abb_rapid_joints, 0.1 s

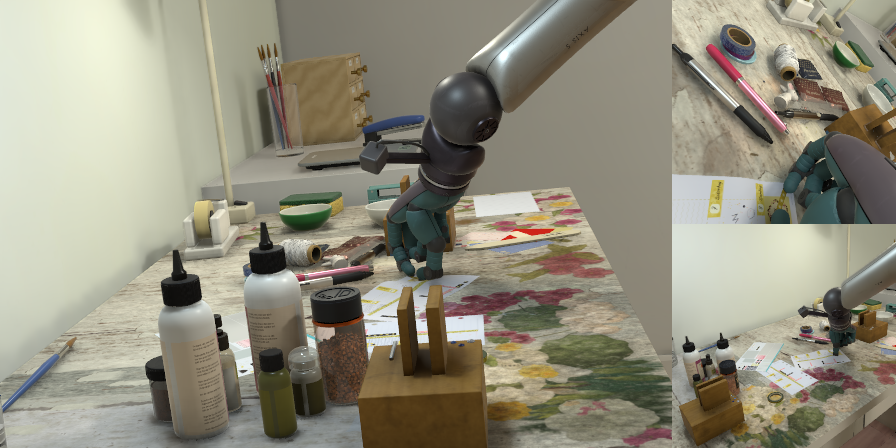R joints -51 73 33 63 92 -47 -84, 378 607 -3, 0 0 -100, 91 41 0, 7, tips 18 31 107, 18 63 108, 7 44 75, -10 40 66, -21 39 59. Torso joints 645. Camera -756 688 300, 98 1 -19, -1 -99 -12
MoveAbsJ [-51.1,73.2,32.9,63.4,91.7,-46.8,-84.3], vmax, fine, tool0;
g_MoveTo 7.5;
Set_thumb [18.0,31.1,106.6];
Set_index [17.6,63.5,108.4];
Set_middle [6.7,43.6,74.6];
Set_ring [-9.6,39.9,65.8];
Set_little [-21.1,39.3,59.5];
Set_torso [644.8];

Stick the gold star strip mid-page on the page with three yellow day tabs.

MoveAbsJ [-51.0,73.9,33.3,61.7,92.3,-46.8,-85.9], vmax, fine, tool0;
g_MoveTo 5.1;
Set_thumb [18.3,32.2,105.9];
Set_index [17.6,62.4,107.4];
Set_middle [6.6,43.7,74.7];
Set_ring [-9.6,39.8,65.8];
Set_little [-20.9,39.2,59.5];
